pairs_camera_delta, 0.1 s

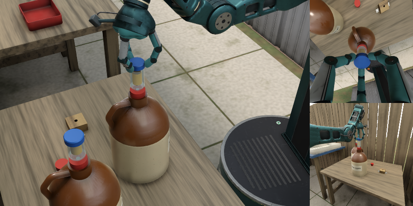R -49 -103 1052, 0 75 67, 49 -58 65, 37, tips 0 -24 152, 24 14 152, -25 14 151. Base. Camera 1016, -1 -75 -67

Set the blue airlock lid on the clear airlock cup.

position x=+0 y=+5 z=+4 grip=-15 thumb thumb_x=+0 thumb_y=+18 thumb_z=-8 index index_x=-30 index_y=-11 index_z=-15 middle middle_x=+29 middle_y=-12 middle_z=-15 | base forward=+0 left=+0 turn_left=+0.0
